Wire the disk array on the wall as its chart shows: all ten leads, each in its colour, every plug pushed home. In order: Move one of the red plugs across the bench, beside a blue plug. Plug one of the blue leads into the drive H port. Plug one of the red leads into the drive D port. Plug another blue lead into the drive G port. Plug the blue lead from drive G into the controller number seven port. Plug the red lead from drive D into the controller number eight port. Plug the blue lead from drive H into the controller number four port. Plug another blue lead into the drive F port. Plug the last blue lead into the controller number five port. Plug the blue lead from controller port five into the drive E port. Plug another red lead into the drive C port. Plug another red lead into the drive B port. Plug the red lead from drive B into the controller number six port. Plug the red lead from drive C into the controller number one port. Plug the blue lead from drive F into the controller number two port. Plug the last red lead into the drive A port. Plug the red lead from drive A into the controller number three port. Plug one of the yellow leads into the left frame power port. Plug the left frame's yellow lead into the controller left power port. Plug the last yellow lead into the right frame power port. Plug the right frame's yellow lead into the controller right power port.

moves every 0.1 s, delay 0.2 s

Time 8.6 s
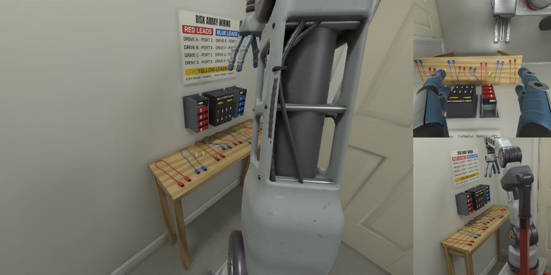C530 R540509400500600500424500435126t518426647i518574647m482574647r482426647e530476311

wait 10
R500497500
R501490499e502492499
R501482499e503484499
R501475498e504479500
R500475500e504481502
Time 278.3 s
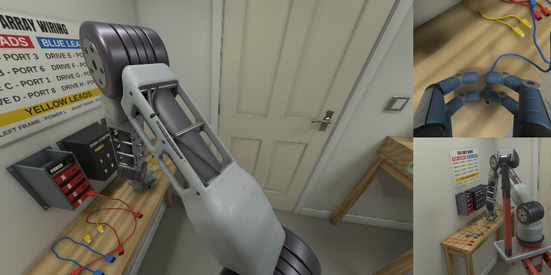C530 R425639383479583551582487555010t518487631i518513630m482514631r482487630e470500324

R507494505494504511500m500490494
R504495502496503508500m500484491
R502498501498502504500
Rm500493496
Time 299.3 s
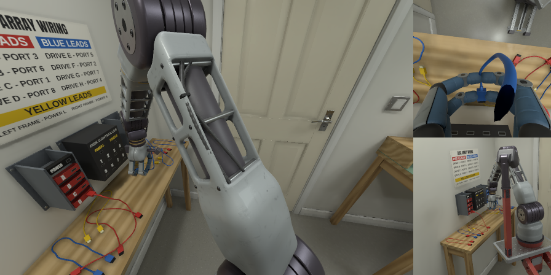C530 R428611375492600497491496400000t518494629i518504629m482513629r482485630e483491321

R471499508500504500500
R480502505
R487501502
hold
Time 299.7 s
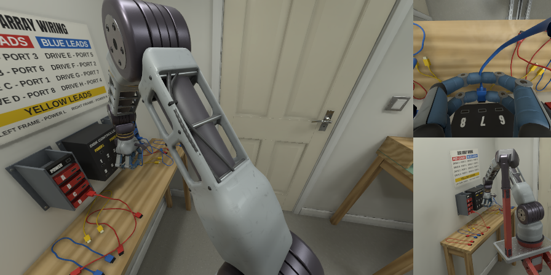C530 R416610379492600496483495402000t518494629i518504629m482513629r482485630e477496324

R498500500
hold
hold
hold
hold
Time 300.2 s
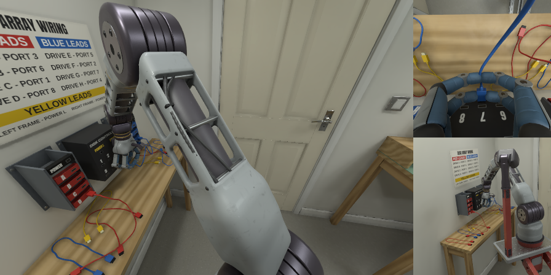C530 R415610379492600497483495401000t518494629i518504629m482513629r482485630e476496324

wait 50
R498500500
R496500501
R494501501
R494501501
R495500500
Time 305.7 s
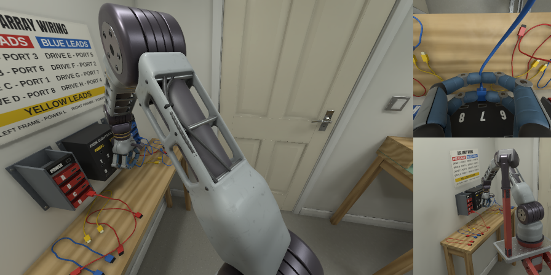C530 R414610380492600497483495401000t518494629i518504629m482513629r482485630e475497324

R496499500
R496499500
R496500501
R495500501
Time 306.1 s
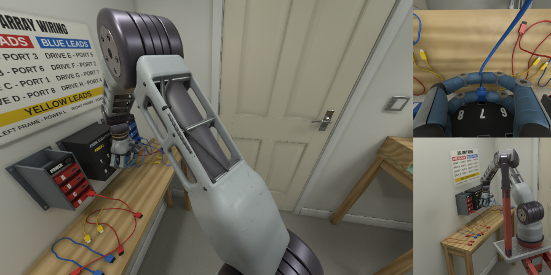C530 R412610380492600497483495401000t518494629i518504629m482513629r482485630e474498325

R494500501
R494500501
R493500502
R493500502
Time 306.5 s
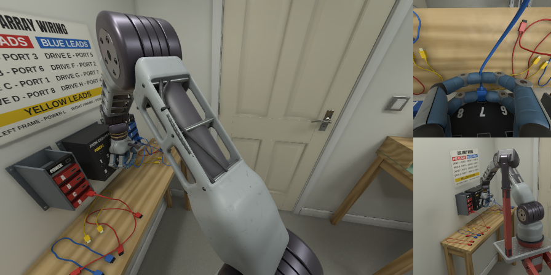C530 R411610380492600497483495401000t518494629i518504629m482513629r482485630e473499325

R493500501r500527481
R494500501500501500500
R496500501
R498500500
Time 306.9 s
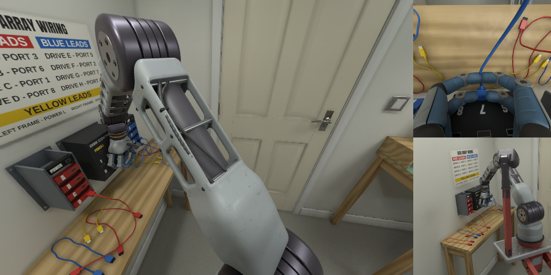C530 R410610380492600497483495402000t518494629i518504629m482513629r482485630e473499325

R499500500
hold
hold
R500500500
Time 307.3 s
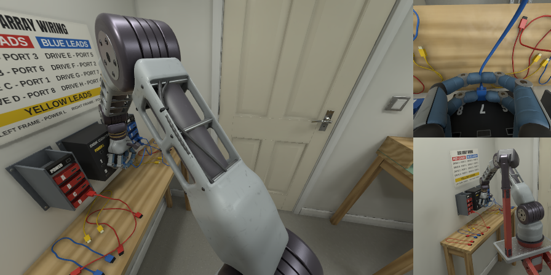C530 R410610380492600497483495402000t518494629i518504629m482513629r482485630e473499325

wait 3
Ri500477482
Rt500508493i500486489m500482489r500520488
Rt500497499i500502498m500495497r500507496
Rt500489502i500513502m500504501r500498500
Rt500488502i500515502m500506501r500497500
Rt500490502
Rt500497500i500504500r500498500
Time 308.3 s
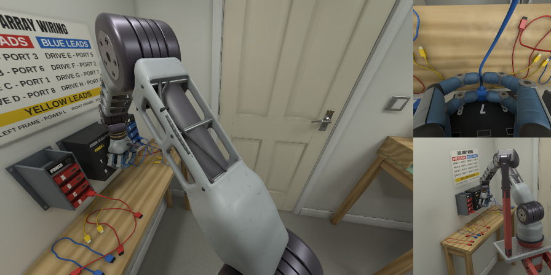C530 R410610380492600497483495402014t518484631i518514630m482516630r482483631e473499325

Rm500501500r500499500
hold
R500499500t500501500
R501498500r500501500
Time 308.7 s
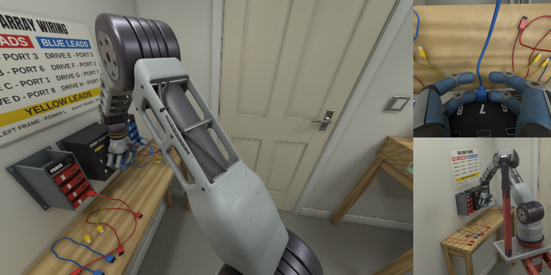C530 R410610380492600497483495402021t518481631i518518630m482518630r482482631e473499325

R502495500
R503492500
R503490499
R504489499
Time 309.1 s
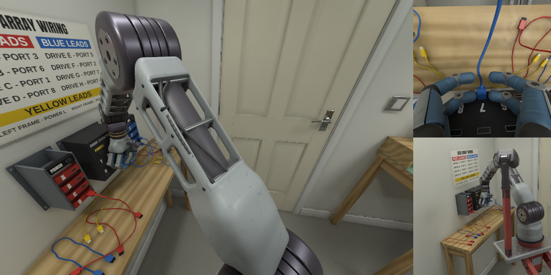C530 R410608380492600497483495402020t518482631i518518630m482518630r482482631e474498324

R504491499
R504494499
hold
hold
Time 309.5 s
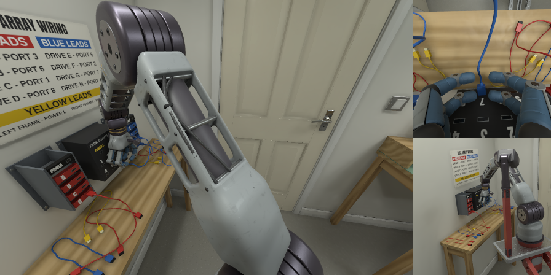C530 R412604380492600497483495402020t518482631i518518630m482518630r482482631e476496323

hold
R502495498500499500500
R504490494501497500500
R510485485501495500500
R515483476501493499500
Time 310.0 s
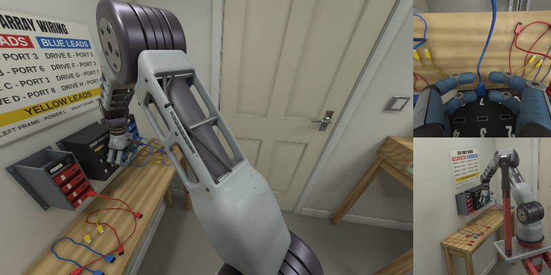C530 R413603379492600497484495401020t518482631i518518630m482518630r482482631e477494322

R521484464501491499500
R523488455501490500500
R521493449501489500500
R516498446501488500500
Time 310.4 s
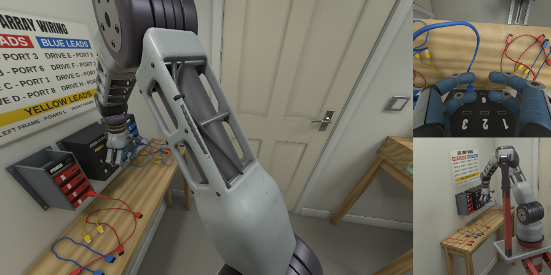C530 R419597367493600498494497400020t518482631i518518630m482518630r482482631e485485311

R509503444501487499500
R503506443501487499500
R498511444500486500500
R495515445500485500500
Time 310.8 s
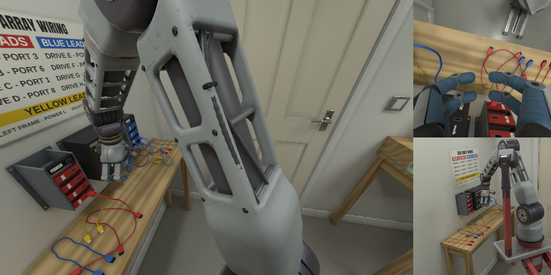C530 R425596345493600499512500401020t518482631i518518630m482518630r482482631e491478298

R491520448500484500500
R487524450500484500500
R484527452499483500500
R480528454499483500500
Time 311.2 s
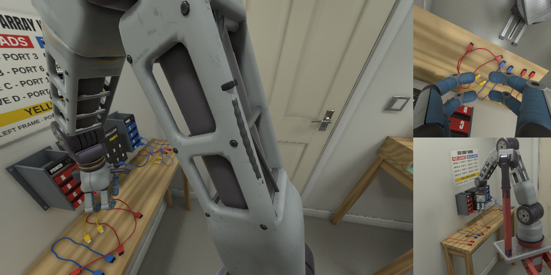C530 R422603323493600498533501406020t518482631i518518630m482518630r482482631e488478291

R475531460499484500500
R470533464500484501500
R466535468500485501500
R465536471499487501500
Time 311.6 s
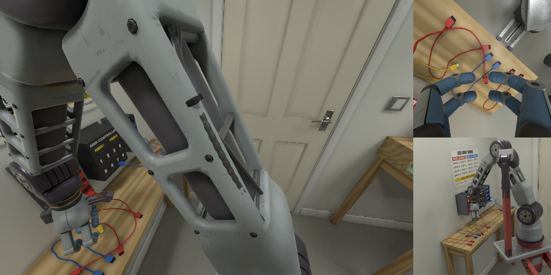C530 R413615305495600497554500416020t518482631i518518630m482518630r482482631e475484288

R468536476499490500500
R474533480500493500500
R482524486500496501500
R490516492500498501500
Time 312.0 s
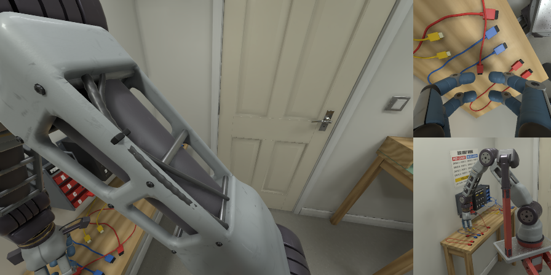C530 R399630293495600495568500427020t518482631i518518630m482518630r482482631e458494285

R495507497
hold
hold
hold
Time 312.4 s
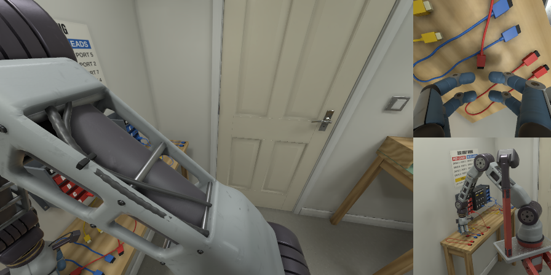C530 R395636290495600496570500429020t518482631i518518630m482518630r482482631e454498284

hold
R499501499502501497500
R498501499505503494500
R496503499509505489500
R496504500513507486500
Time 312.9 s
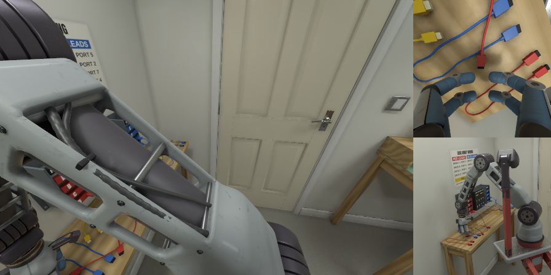C530 R395636290498600497569500428020t518482631i518518630m482518630r482482631e453499283

R502506505513506486500
R511506511509504490500
R519508517505502494500
R522509518
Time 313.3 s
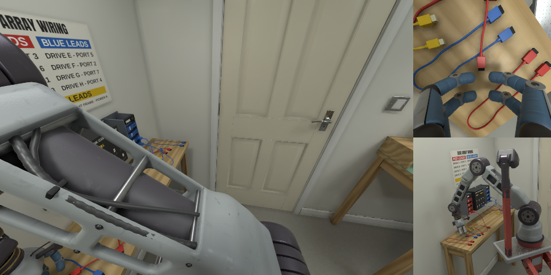C530 R396638292516598512563500422020t518482631i518518630m482518630r482482631e447505279

R519509516
R513509510
R507508506
R504505503
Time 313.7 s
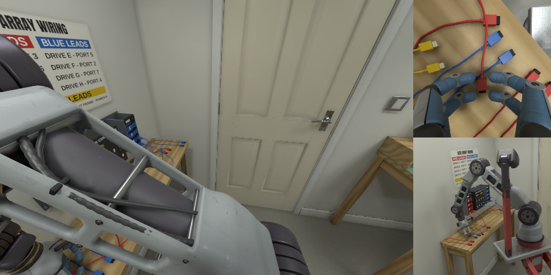C530 R404641298519597515562500422020t518482631i518518630m482518630r482482631e447504282

hold
R500501500
hold
hold
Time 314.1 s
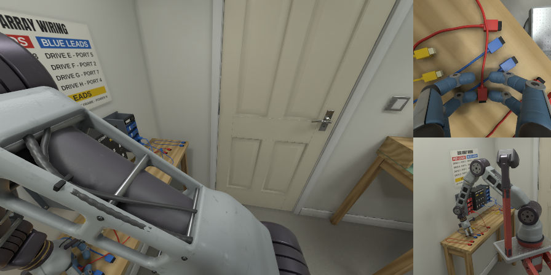C530 R405643300519597515562500422020t518482631i518518630m482518630r482482631e447505283

Rt500502500i500499500m500499500r500502500
Rt500505500i500495500m500495500r500505500
hold
Rt500504500i500495500m500495500r500504500
Rt500500499i500498499m500497498r500503498
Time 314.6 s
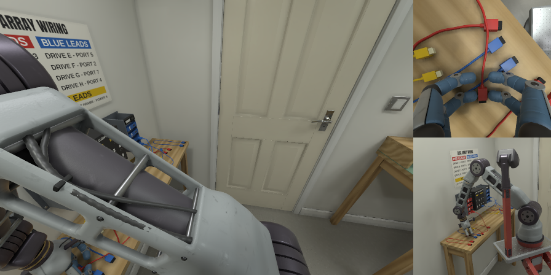C530 R405643300519597515562500422015t518485631i518516630m482516630r482485631e447505283

Rt500505496i500491494m500489493r500511493
Rt500510492i500483488m500480487r500520486
Rt500514490i500479484m500476482r500525481
R500500499t500508495i500487492m500477484r500524483
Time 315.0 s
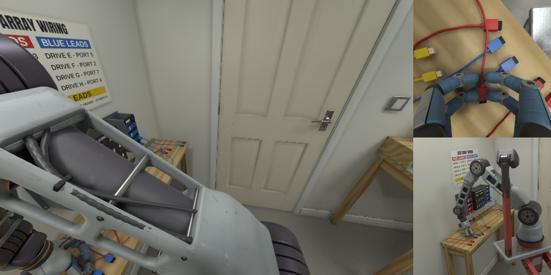C530 R405643300519597515562500422003t518490628i518508627m482514630r482486630e447505283

R499498494499500501500t501504499i500492496m500481488r500520487
R498497488498500502500t501500501i500497499m500486493r500515491
R498498481497500504500t500494505i500508505m500498501r500502500
R497501477495501506500m500497501
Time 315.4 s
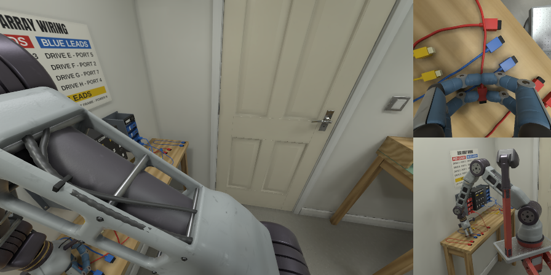C530 R405643298518597514562500422000t518493626i518505626m482514630r482486630e448504282

R498504482495501506500r500503500
R498505490496500505500t500500501i500502502m500496500
Rm500496499
R500502499r500505499
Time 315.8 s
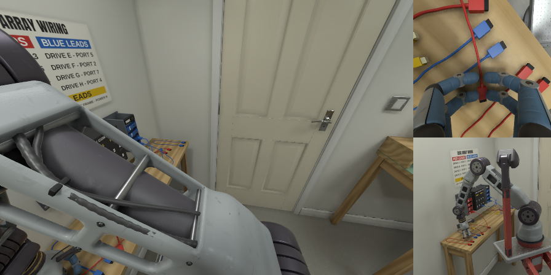C530 R403644290510599508562500421009t518487631i518512630m482513631r482485632e449503280

Rr500506498
hold
R500502500r500507497
Rm500497500
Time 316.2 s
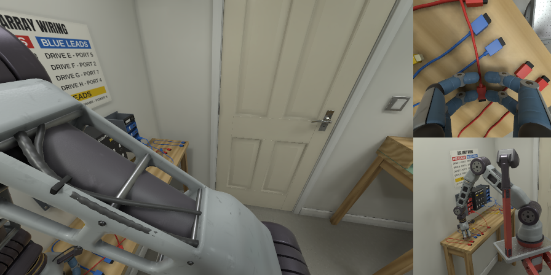C530 R403644290509599507562500422007t518488631i518512631m482513631r482485632e449502280

Rr500508497
Rm500496500r500508496
R500500500500500500500r500509496
Rm500496499r500509495
Rr500509495
Rm500495498r500509495
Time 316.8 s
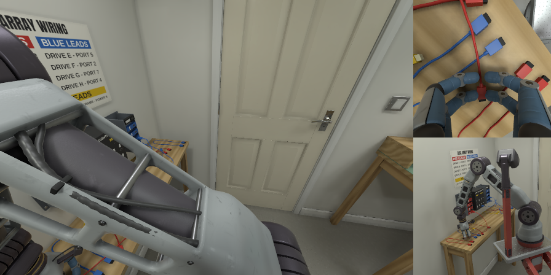C530 R403643290509599507562500421007t518488631i518512631m482513632r482486632e450502280

R500500500500500500500m500494498r500509495
Rr500510495
Rm500493497
Rm500492496
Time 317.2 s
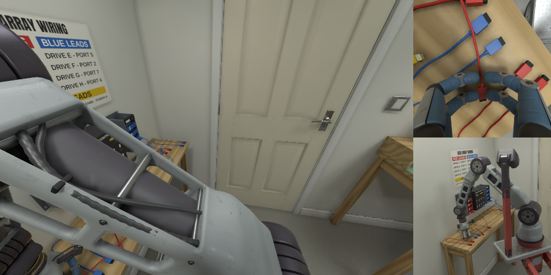C530 R403643290509599507562500421007t518488631i518512631m482514632r482487631e450502280

R500500500
Rm500492495r500510495
Rm500491495
Rm500490494
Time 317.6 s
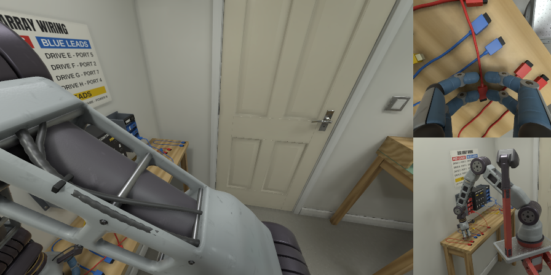C530 R403643290509599507562500421007t518488631i518512631m482515633r482487631e450502280

hold
R500501500t500497500i500503500m500493493r500506495
R501503500t500494500i500506500m500496493r500503495
R501504500r500502496
Rm500497495r500501497
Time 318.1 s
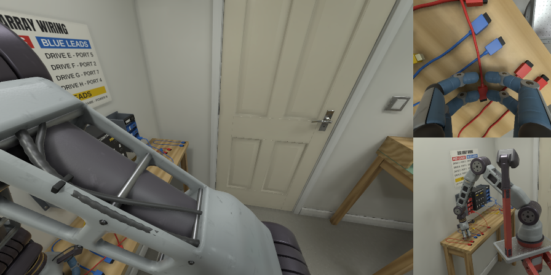C530 R403644290509599507562500421013t518485631i518514631m482515630r482487630e449502280

R500500500498500502500r500501498
R501500501496499504500m500498499r500500499
R501501502494498507500m500499500
R502503503493497509500m500500501r500500501
